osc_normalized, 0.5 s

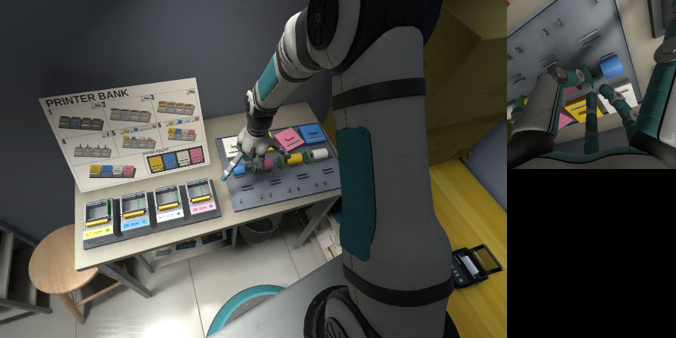R 552 -131 105, 1 0 -100, 100 -8 1, 25, tips 0 -21 147, 113 -36 129, 12 16 147, -12 17 146, -113 -36 129. Base. Camera 148 174 815, 44 -34 -83, -49 -87 10

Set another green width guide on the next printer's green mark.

[-0.113, -0.742, -0.004, -0.001, 0.012, 0.267, 0.68, 0.000, 0.000, 0.000, 0.000, 0.000, 0.000, 0.000, 0.000, 0.000, 0.000, 0.000, 0.000, 0.000, 0.000, 0.000, 0.000, 0.000, 0.000]
